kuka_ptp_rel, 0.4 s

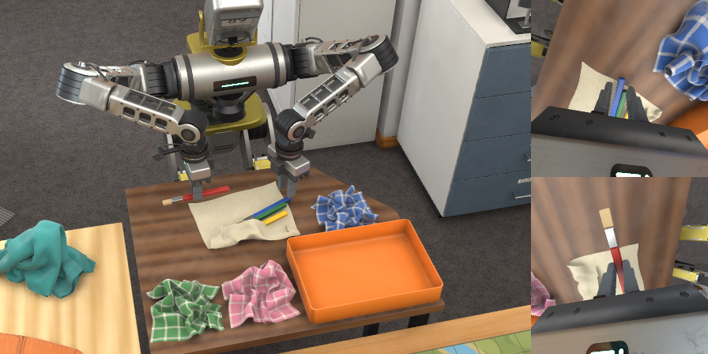R joints 133 41 -122 114 -62 78 -34, 385 -169 878, 0 0 -100, -100 -7 0, 13. L joints 125 22 -118 106 -61 70 3, 393 63 843, 0 0 -100, 93 37 0, 26. Torso joints 234. Base. Camera 1727 -407 2164, -71 22 -67, 28 96 2

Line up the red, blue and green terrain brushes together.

R: GRIP(9.5)
L: PTP_REL {A1 -1.09, A2 -0.15, A3 -0.73, A4 0.45, A5 -1.29, A6 -1.26, A7 0.56}
